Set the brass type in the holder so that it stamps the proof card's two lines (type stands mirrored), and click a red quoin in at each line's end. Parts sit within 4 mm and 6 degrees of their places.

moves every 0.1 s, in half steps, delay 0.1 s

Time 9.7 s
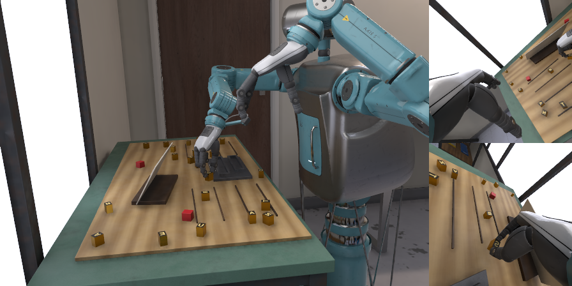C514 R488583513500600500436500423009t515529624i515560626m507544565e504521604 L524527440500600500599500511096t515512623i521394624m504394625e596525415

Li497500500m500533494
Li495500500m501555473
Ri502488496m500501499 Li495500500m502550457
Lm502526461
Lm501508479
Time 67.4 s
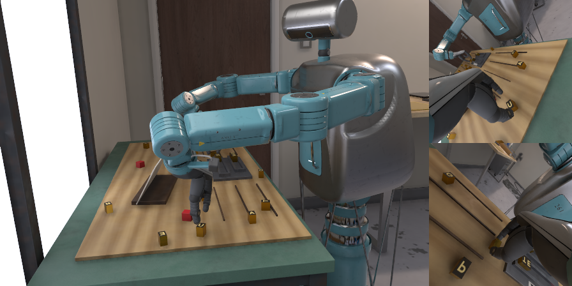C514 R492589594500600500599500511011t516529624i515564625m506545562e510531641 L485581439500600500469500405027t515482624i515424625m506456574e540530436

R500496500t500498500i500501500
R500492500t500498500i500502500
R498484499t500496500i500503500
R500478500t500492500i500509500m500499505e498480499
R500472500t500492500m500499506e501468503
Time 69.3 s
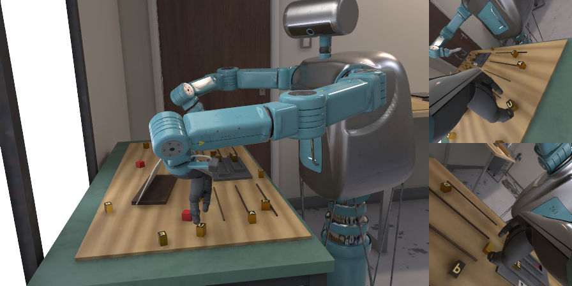C514 R492581594500600500599500510027t516518624i515576625m506544574e511524640 L485581438500600500469500405027t515482624i515424625m506456574e540529438

Re508480490 Le484482535
R500500500e505482491 Le481484538
Re504486493 L500498500e482486536
Le487492527
hold
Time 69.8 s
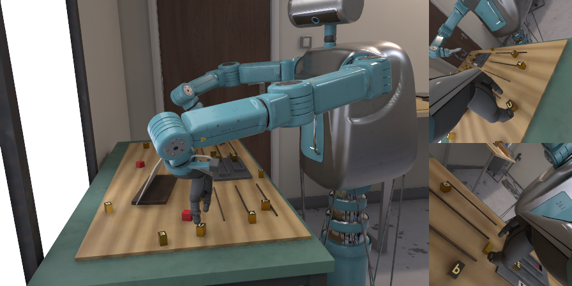C514 R492581594500600500599500510027t516518624i515576625m506544574e512519638 L485581439500600500469500405027t515482624i515424625m506456574e536525447

hold
hold
hold
hold
R499486502494506500500 L500500500
R501474503490516499500
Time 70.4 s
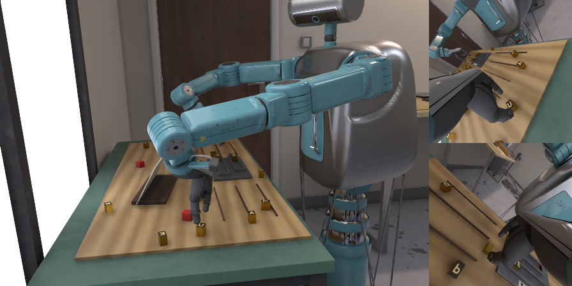C514 R492581593500600500600500510027t516518624i515576625m506544574e512519638 L485581439500600500469500405027t515482624i515424625m506456574e535524448

R501478503483530501500
R501492503477540501500
R504500506469550505500
R504502506466558508500e556510586
R507500504465560512500
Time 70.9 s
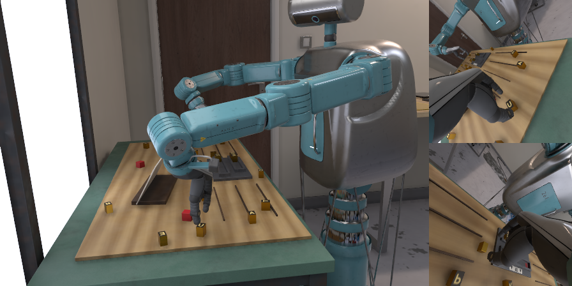C514 R492577594494598480597500475027t516518624i515576625m506544574e519520650 L485581439500600500469500405027t515482624i515424625m506456574e535524448

R508500502465560516500
R510502503468560521500
R510504503469560524500
R508504501472560527500
R509504499476560528500
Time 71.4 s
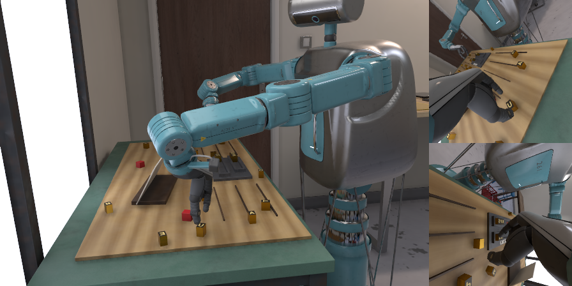C514 R493578594457583465565501424027t516518624i515576625m506544574e545523676 L485581439500600500469500405027t515482624i515424625m506456574e535524448

R507504498483550526500
R507506498489538522500
R505510497492534518500
R505510497493530516500
R503510497495524515500
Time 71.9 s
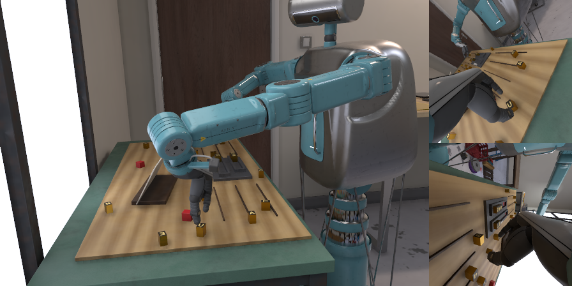C514 R493579594433570476534501406027t516518624i515576625m506544574e556522681 L485581439500600500469500405027t515482624i515424625m506456574e535524448

R503512497496518511500
R503512497497516510500
R503514497499516510500
R503514497499516510500
R501512498499516510500
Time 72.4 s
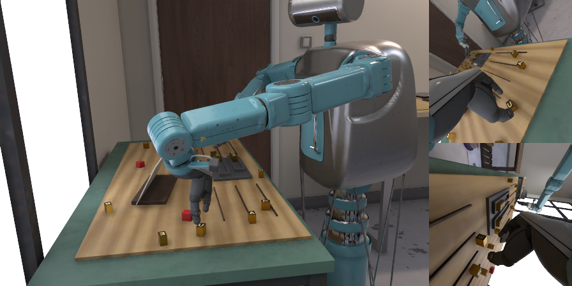C514 R494582593422562487517501401027t516518624i515576625m506544574e559526682 L485581439500600500469500405027t515482624i515424625m506456574e535524448

R499508497497514510500
R498506499498510508500
R500504500499506504500
R500502500499504502500
hold
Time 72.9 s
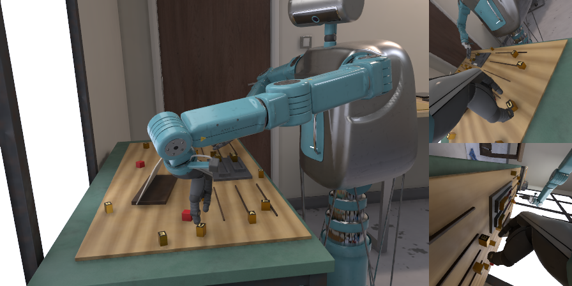C514 R494583593418557493509500400027t516518624i515576625m506544574e560530681 L485581439500600500469500405027t515482624i515424625m506456574e535524448

hold
hold
hold
R500512500t499504500i500496500
R500524500
R498530499499500502500i500496500
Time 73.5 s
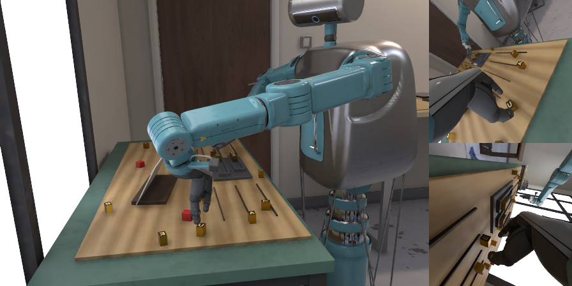C514 R494585593418557493508500400024t515520624i515574625m506544574e560530681 L485581439500600500469500405027t515482624i515424625m506456574e535524448

R498528499t500503500i500496500
R500522500i500496500
R502514501t500503500i500496500
R500506500t500503500i500496500
R500502500i500496500
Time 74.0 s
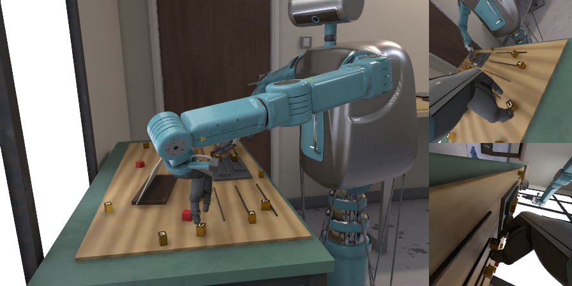C514 R494591593418556493508499400016t515525624i515568625m506544574e560535680 L485581439500600500469500405027t515482624i515424625m506456574e535524448

Rt500503500i500496500
Rt500503500i500496500
Rt500503500i500496500
Rt500503500i500496500
R500494500t500503500i500496500
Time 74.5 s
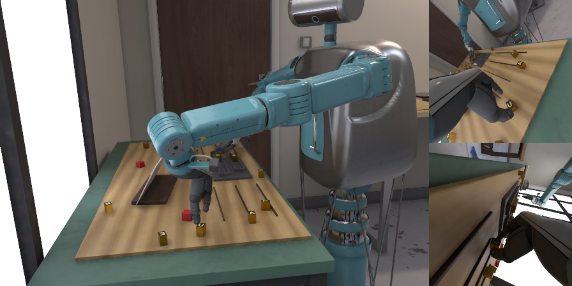C514 R494591593418557493508499400010t515528624i516562625m506544574e560535680 L485581439500600500469500405027t515482624i515424625m506456574e535524448

R500486500t500503500i500496500
R500476500t500503500i501495500
R500470500t500499500i500499500
R500480500t500504499i501496498m500500499
R500492500t500509498i501492497m500500497
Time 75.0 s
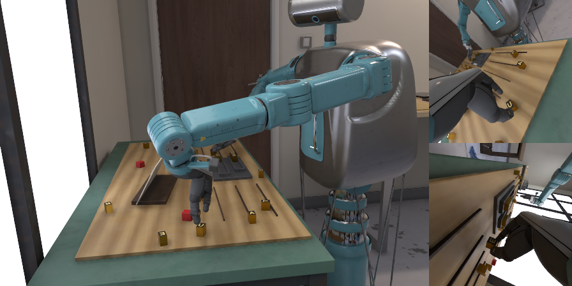C514 R494586593418556493508500400007t515530624i516558625m506544574e560531681 L485581439500600500469500405027t515482624i515424625m506456574e535524448

Rt501512497i502490497
Rm500500497
Rt501511497i502489496m500500497
R500506500t501511497m500500497
R500512500i501489496m500500497
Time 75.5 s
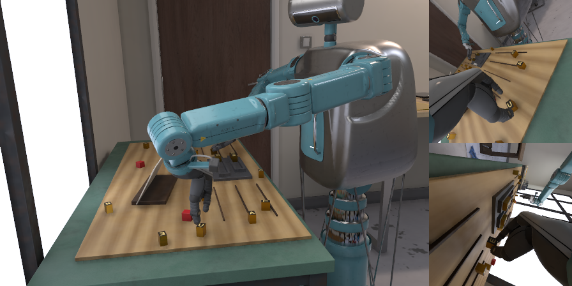C514 R494585593418556493508499400005t515531624i517557625m506544569e560531681 L485581439500600500469500405027t515482624i515424625m506456574e535524448

R500512500m500500497
R500510500
R500508500m500500497
hold
R500502500
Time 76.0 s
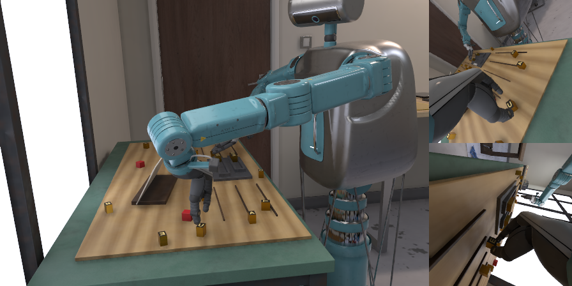C514 R494588593418556493508499400005t515531624i516557625m506544565e560533680 L485581439500600500469500405027t515482624i515424625m506456574e535524448

Rt501512497m500501498
hold
hold
Rt501506498i501495498
Rt500500499i500499500m500499501
Rt500499500i500501500
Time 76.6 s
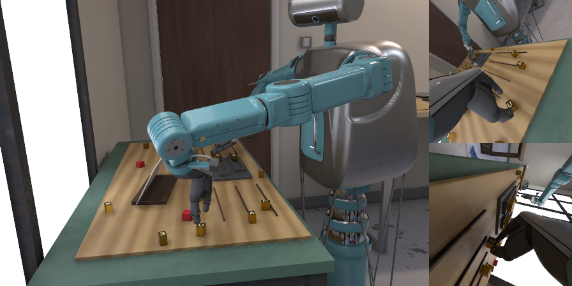C514 R494588593418556493508499400006t515531624i516558625m506545563e560533680 L485581439500600500469500405027t515482624i515424625m506456574e535524448

Rt500498500i500501500
Rt500498500i500502499
Rt500498500i499503500
Rt500494500i499509500m500499503
Rt500496500m500497504
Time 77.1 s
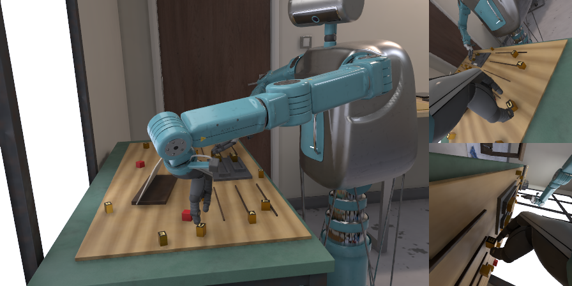C514 R494588593418556493508499400010t515528624i516561625m507544564e560533680 L485581439500600500469500405027t515482624i515424625m506456574e535524448

Rt500498500m500500507
Rm500500505
hold
R500502500m500500502
R500504500m500500502
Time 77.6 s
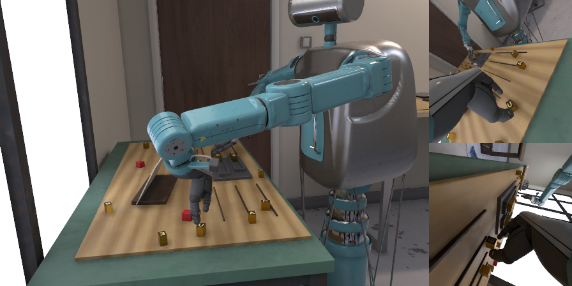C514 R494589593418556493508499400016t515525624i515568625m507543571e560533680 L485581439500600500469500405027t515482624i515424625m506456574e535524448

R500506500m500500502
R500508500m500501502
R500510500
R500508500
hold
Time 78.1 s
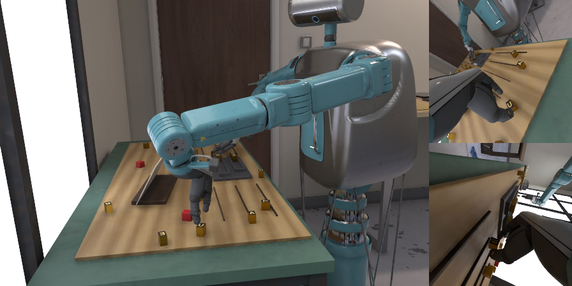C514 R494591593418557493508499400017t515525624i515568625m507543574e560534680 L485581439500600500469500405027t515482624i515424625m506456574e535524448

R500502500
hold
hold
hold
R501500503503498499500t500504500i500496500
R503502503503496499500
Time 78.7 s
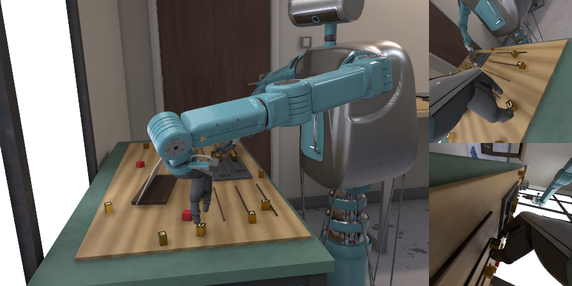C514 R494591593418557493508500400016t515525624i515568625m507543574e560534680 L485581439500600500469500405027t515482624i515424625m506456574e535524448

R503502503t500504500i500496500
Rt500504500i500496500
Ri500496500
Rt499503500i500496500
Rt500503500i501496500
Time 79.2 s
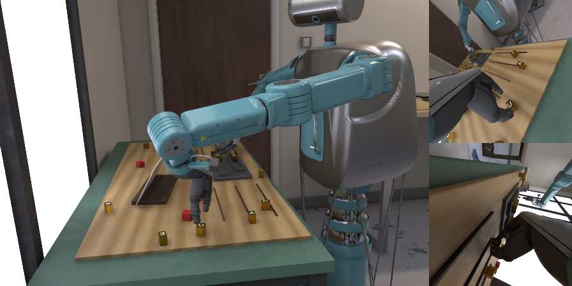C514 R494591594418557492510500400008t515531624i515562625m507543574e560534680 L485581439500600500469500405027t515482624i515424625m506456574e535524448

Rt500504500i501496500
Rt500501500i500498500
Rt500505498i500494498m500500499
R500494500t501510496i501490496m500500497
R500486500t501511496i502490496
R500474500t501512497i502490497m500500497
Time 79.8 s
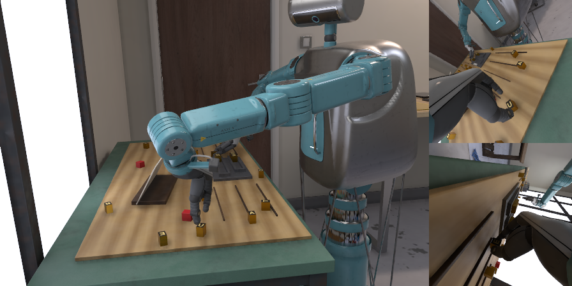C514 R494591594418557492510500400004t515532624i516559625m507544573e560533680 L485581439500600500469500405027t515482624i515424625m506456574e535524448

R501470498t501511497m500500497
R500480500m500500497
R500492500i501489496m500500497
hold
Rm500500497
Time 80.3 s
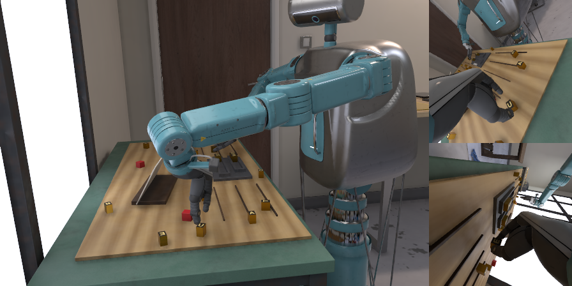C514 R494586594418557492510501400004t515533624i516559625m507544568e560530681 L485581439500600500469500405027t515482624i515424625m506456574e535524448

hold
R500500500500500494500m500500497
R498500499501500485500
R494498500502500473500
R494498500502500463500m500501498
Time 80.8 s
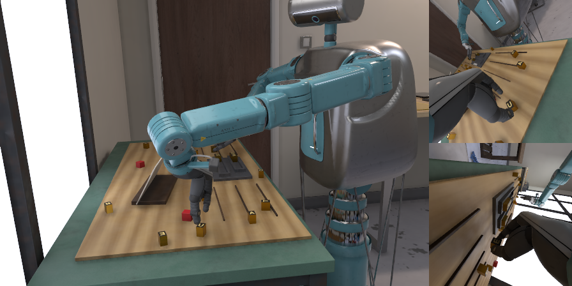C514 R494586594421561492510500400004t515533624i516559625m507544564e559530681 L485581439500600500469500405027t515482624i515424625m506456574e535524448

R494496500503500459500
R494496500502500454500e462478488
R492498499503500451500
R490498499503502446500
R492500498502500442500
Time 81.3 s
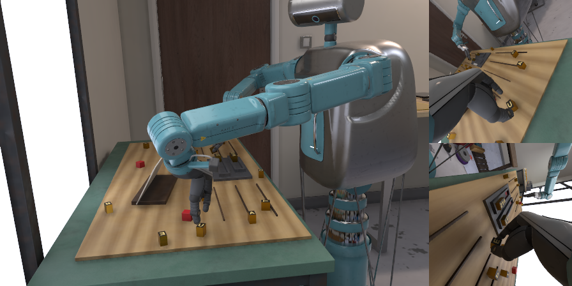C514 R493586594454588495510500400004t515533624i516559625m507545562e547524677 L485581439500600500469500405027t515482624i515424625m506456574e535524448

R490498497503500440500
R488498498503500440500
R488500498503502440500
R490502499505502441500e438508446
R490504499505500441500e438508440
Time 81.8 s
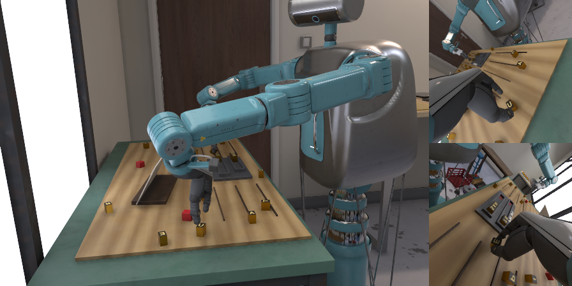C514 R492587594507600498508498400004t515533624i516559625m507545562e532526665 L485581439500600500469500405027t515482624i515424625m506456574e534524449

R488504498504500442500
R490504499505500447500
R492506499503500457500
R495506503504502470500
R497506503502502482500
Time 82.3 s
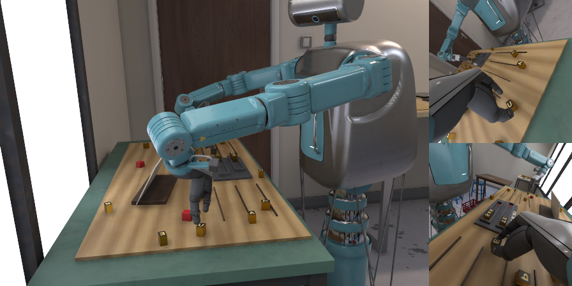C514 R491587594549587502508497400004t515533624i516559625m507545562e521530652 L485581439500600500469500405027t515482624i515424625m506456574e535524448

R497508501501500492500
R498512499
R500512500
R500510500502500501500
hold
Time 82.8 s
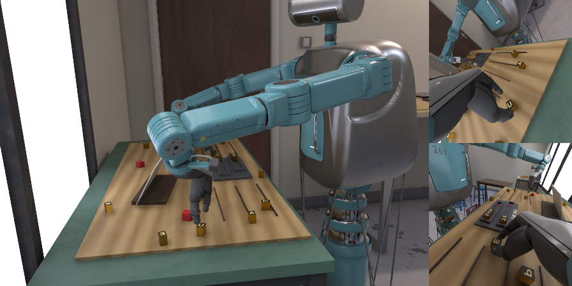C514 R491590594556583502507497400004t515533624i516559625m507545562e519533648 L485581439500600500469500405027t515482624i515424625m506456574e535524448

R500502500
hold
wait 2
Rt500507499i501493498
Rt500502500i500498500
Rt500499500i500501500
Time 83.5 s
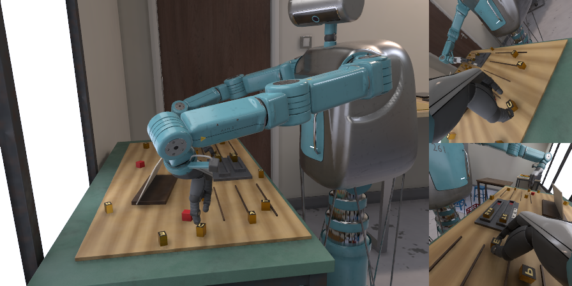C514 R491590594556583503507498400004t515533624i516559625m507545562e519533648 L485581439500600500469500405027t515482624i515424625m506456574e535524448

Ri500501500
Rt500498499i500502499
Rt501498500i500502500
Rt501493500i500508500m500500502
Rt500488500i499513500m500497504
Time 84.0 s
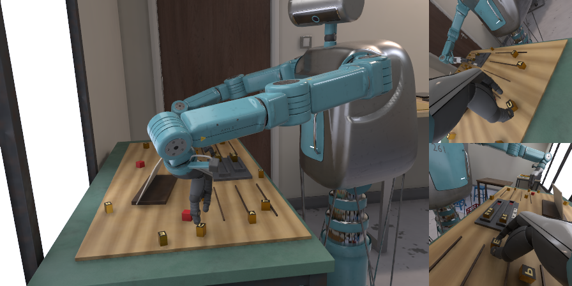C514 R491590594556583503507498400011t516529624i516564625m507545563e519533648 L485581439500600500469500405027t515482624i515424625m506456574e535524448

Rm499499507
Rt500493500i500507500m499500506
Rm500500506
Rm500500505
hold
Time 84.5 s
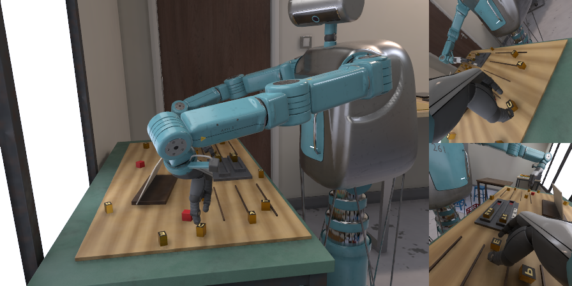C514 R491590594556583503507498400026t515518624i515575625m506543572e519533648 L485581439500600500469500405027t515482624i515424625m506456574e535524448

R500498500
R500492500
R500480500499496502500
R503468499499488504500
R503456497499476508500
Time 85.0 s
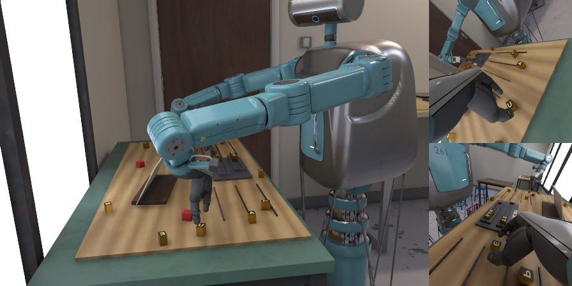C514 R491587594555583504510498400027t515518624i515576625m506543574e519532648 L485581439500600500469500405027t515482624i515424625m506456574e535524448

R504452495498460514500e484466484
R506458496493442521500
R507470498490430524500
R507482498486424525500
R507492498484424522500e488486477
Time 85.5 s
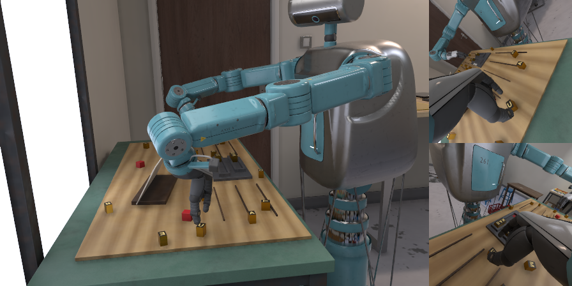C514 R492578594534592520555498416027t515518624i515576625m506543574e516525644 L485581439500600500469500405027t515482624i515424625m506456574e535524448

R508498501481424519500e491488482
R508498501478424516500e495492490
R506500502475426513500e497498495
R505504504475428511500
R503510503477434507500e499490497
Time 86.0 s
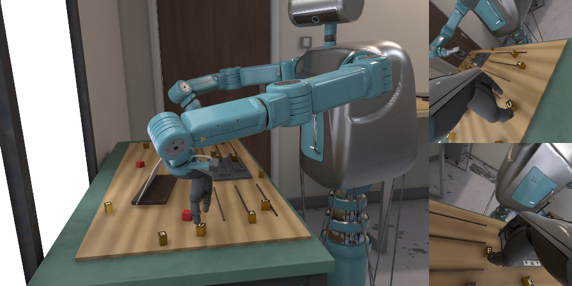C514 R492578594503599511598499478027t515518624i515576625m506543574e514523640 L485581438500600500469500405027t515482624i515424625m506456574e535524448

R503516503480446504500e497488495
R501516503485464501500e499494497 Le496500505
R500514500492478499500
R500508500496488499500
R500502500498494499500
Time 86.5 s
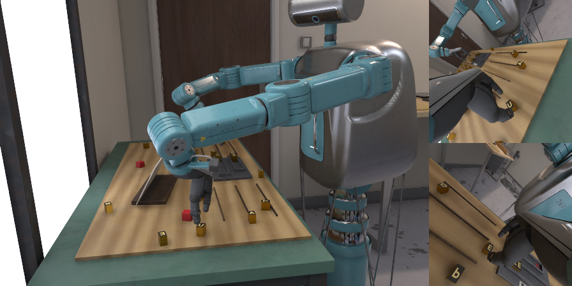C514 R493581594500600500600500509027t515518624i515576625m506543574e513522639 L485581439500600500469500405027t515482624i515424625m506456574e535524448

hold
hold
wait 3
R500514500t500504500i500496500
R500526500500502500500t500505500i500495500
R500530500i500495500
